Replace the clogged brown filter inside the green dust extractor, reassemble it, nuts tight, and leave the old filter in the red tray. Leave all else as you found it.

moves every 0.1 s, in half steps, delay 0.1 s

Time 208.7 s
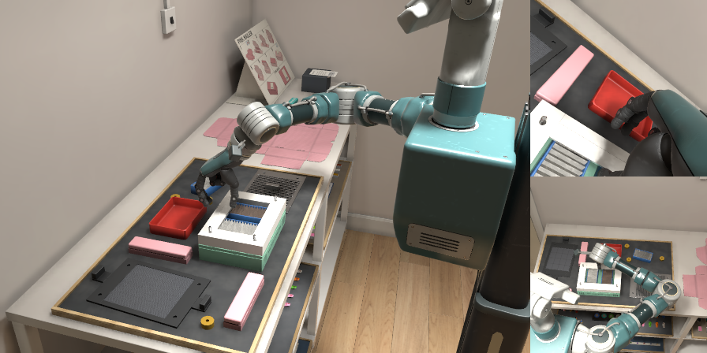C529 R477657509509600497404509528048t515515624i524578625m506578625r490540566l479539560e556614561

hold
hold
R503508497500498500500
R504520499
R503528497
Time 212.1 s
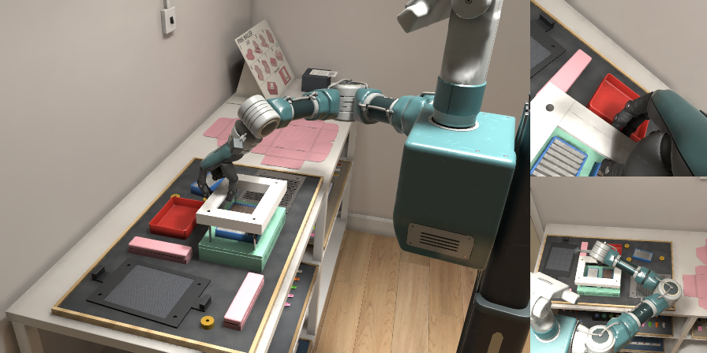C529 R477653509508600497404509527027t516526624i524569625m507568625r490541557l478541552e556613562

R503488509r500502499l500501499
R506476524
R513478548
R518490568
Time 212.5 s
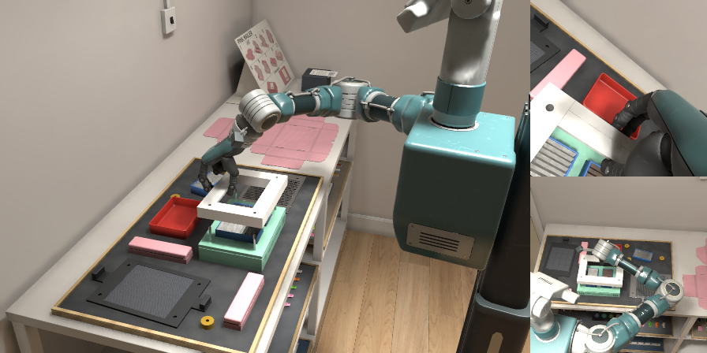C529 R478650515508600498404508527027t516526624i524569625m507568625r490543556l478542551e560611564

R523496588
R525498603
R527500607e579486525
R527500607501502499500e570484519
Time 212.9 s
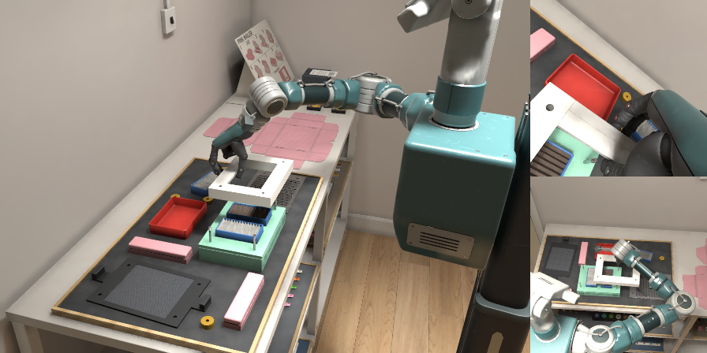C529 R483650537508600497404509527027t516526624i524569625m507568625r490543556l478542551e576609570

R527500607e565490513
R525504605e558496509
R523530594e549500506
R519558578
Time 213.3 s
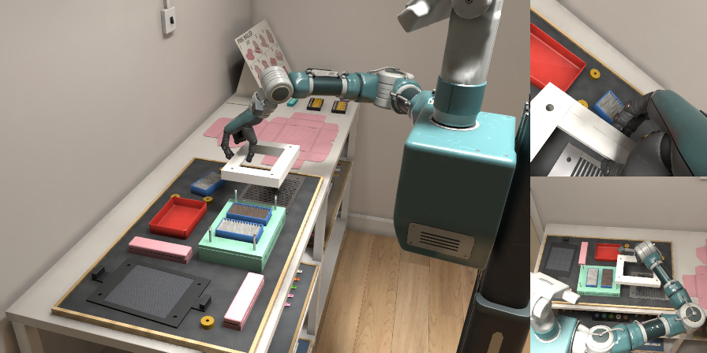C529 R488651558508600498404509528027t516526624i524569625m507568625r490543556l478542551e586608572

R517570561500502500500
R513568548
R509562533
R507556519
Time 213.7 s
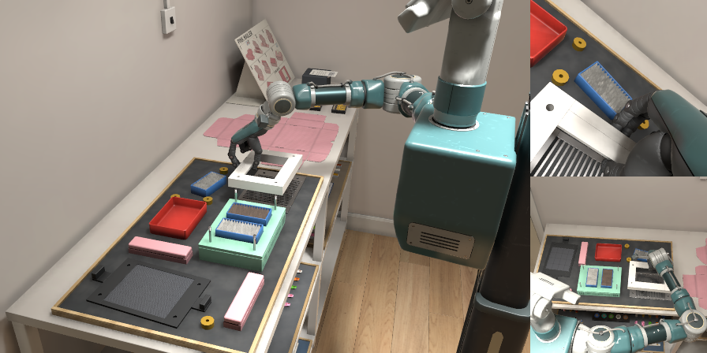C529 R491668572508600497405509529027t516526624i524569625m507568625r490543556l478542551e593611572

R504546507
R503536500
R502522496
R500512497
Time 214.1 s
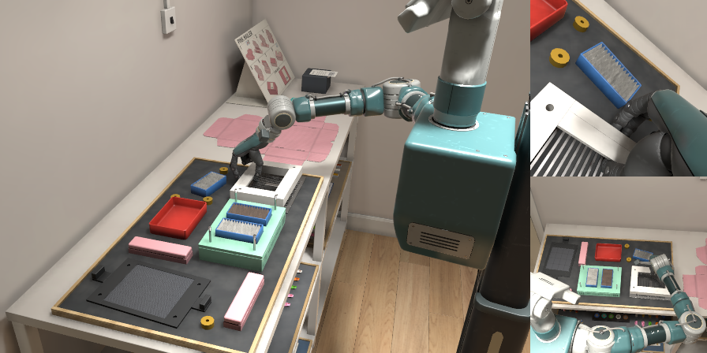C529 R492676573508600498405509529027t516526624i524569625m507568625r490543556l478542551e593614571

R500504497
Rt500511498m499493498
hold
hold
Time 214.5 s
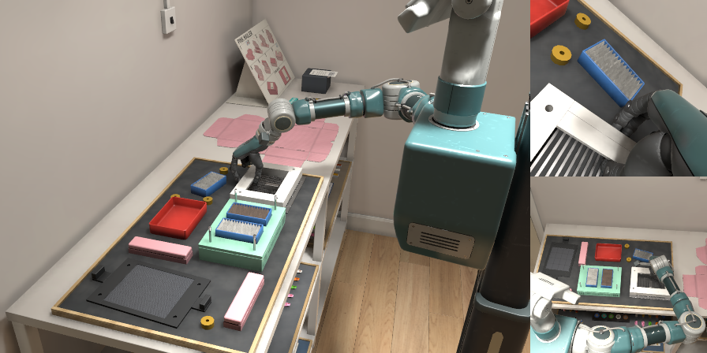C529 R492677573508600498405508529027t515526624i524569625m506568625r490543556l478542551e593614571

Rt500506499i500498500m500497499
Rt500500499i500501500m501500500
Rt500499500m500501500
Rt500499500i500502500m500502500
Rt500499500i500502500m500502500
Rt500498500i500503500m500503500
Rt500493500i500505500m500506500r500500503l500499503
Rt500494500r500499504
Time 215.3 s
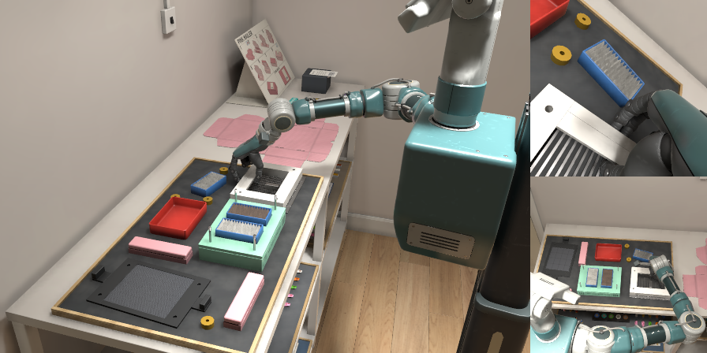C529 R492677573508600498405509529033t515523624i524572625m507571625r490543556l478542551e593614571

Ri500503500r500498507l501498506
Rl500499503
R500494497r500500503l500500503
R500482497r500500502l500500502
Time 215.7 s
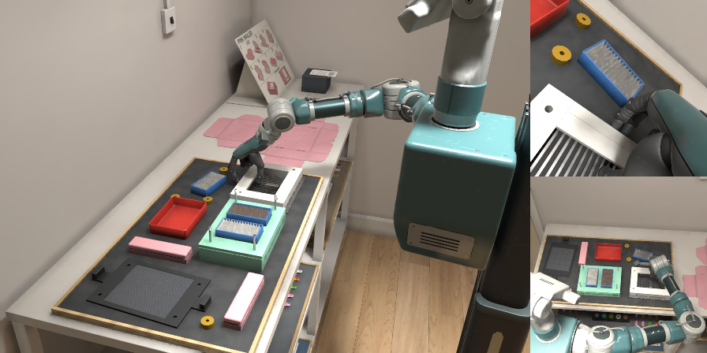C529 R492677573508600498405509529044t515517624i524576625m506576625r490541562l478540556e593614571

R501470499r500500502
R503462497
R502460493500496500500t500494500i500506500m500506500r500500502l501500501
R500462489500492500500t500491500i500509500m500509500
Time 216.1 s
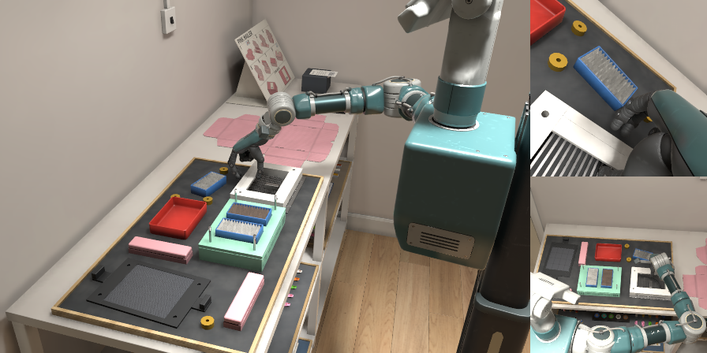C529 R492672573508600498405509529044t515517624i524576625m506576625r490541565l478540558e593613572

R502466476500484500500
R504466460501472501500t500496500l500499501
R504464444500458503500
R503462428500446503500e499488501
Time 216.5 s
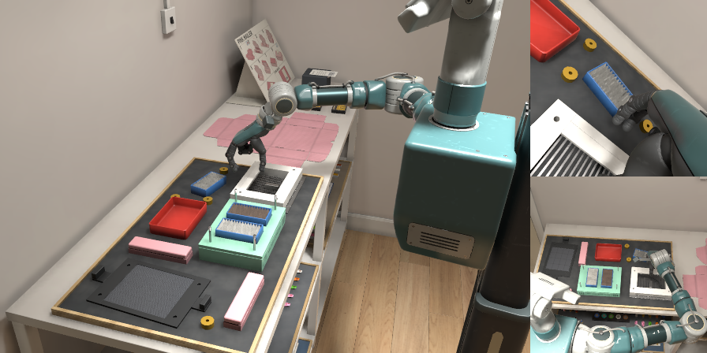C529 R492664569508600499402508517061t515509624i524585625m506585625r490541566l479540559e594611572

R504462419500440503500e493490501
R504464417500438503500e490492501
R505466418497438503500
R505464418497438503500
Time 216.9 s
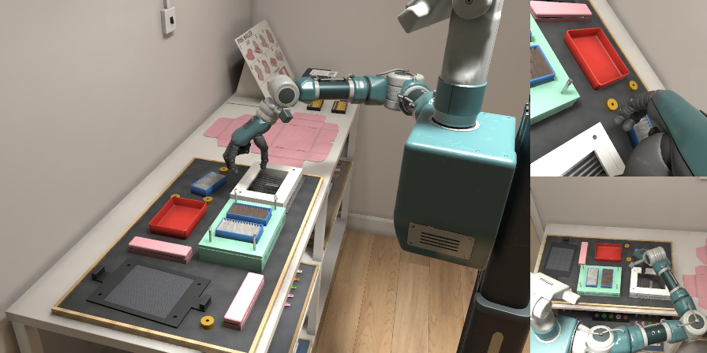C529 R493655550505600503405506468061t515509624i524585625m506585625r490541566l479539559e592608572

R505474418497438503500
R504486417497438503500
R504504417497436503500
R505516418497436503500
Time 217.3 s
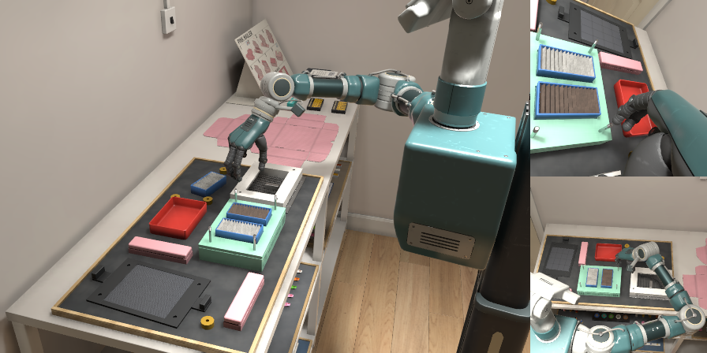C529 R493651535502600502426503433061t515509624i524585625m506585625r490541566l479539559e586610572

R504524425497442500500
R503524436497452500500
R504524452497464500500
R504524466499476501500
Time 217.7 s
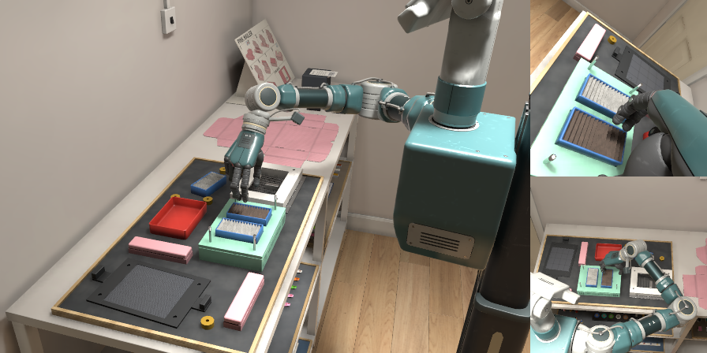C529 R494656518500600501464501407061t515509624i524585625m506585625r490541566l479539559e574616568

R502518482500486500500
R500508492
R502502496500500500500e501494501
hold
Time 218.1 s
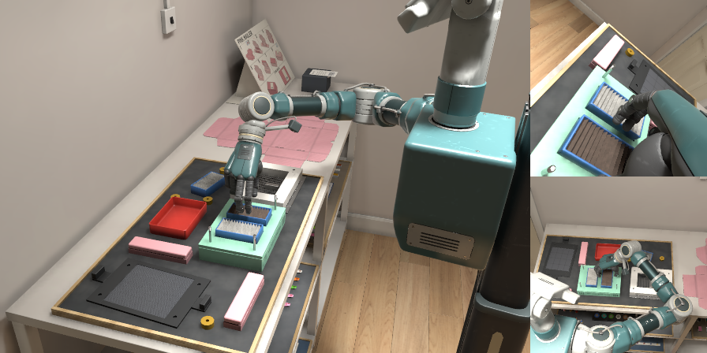C529 R494659514500600500473500404061t515509624i524585625m506585625r490541566l479539559e572617567

hold
hold
R499506499
R499514496500502500500
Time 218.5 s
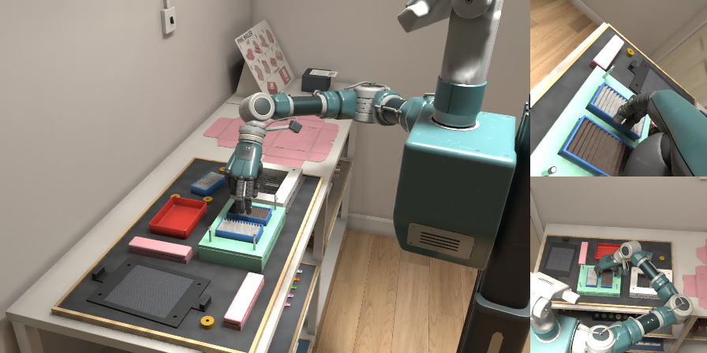C529 R494660515500600500473500404061t515509624i524585625m506585625r490541566l479539559e572617567

R499520496
R500520497
R501518499
R503514497
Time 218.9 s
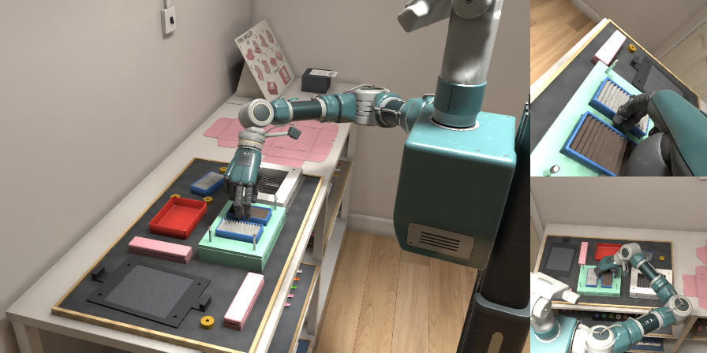C529 R494664514500600500472500404061t515509624i524585625m506585625r490541566l479539559e572618567

hold
hold
R500500497t500504500i500497500m500497500
Rt500506500i500494500m500495500
Rt500506500
